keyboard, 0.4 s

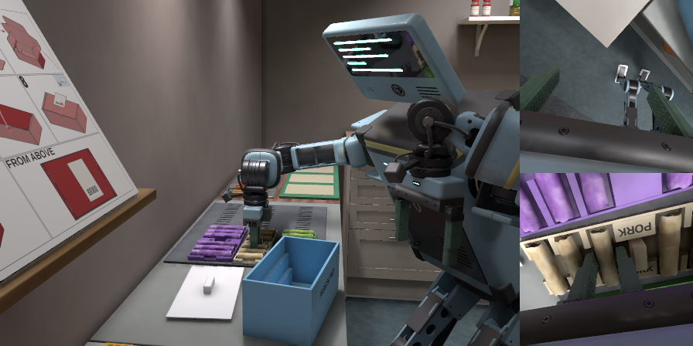R -14 490 1339, -1 100 0, 17 0 99, 25. L 271 289 791, -1 100 0, -36 0 93, 110. Base. Camera 519, 0 21 98, 100 0 0

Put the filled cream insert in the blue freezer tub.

R> d3 r40 w21
